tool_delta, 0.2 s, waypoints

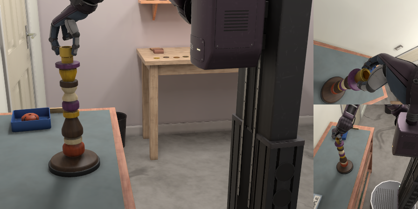R -225 169 978, 1 100 0, -90 1 44, 31, tips 12 17 104, 21 59 105, 5 61 105, -8 33 52, -18 33 47. Base. Camera 1359, 0 30 95, 100 0 0

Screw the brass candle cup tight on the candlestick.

R499499499500500486506t500497500i500503500m501502500r500500500l500500501 B500500500
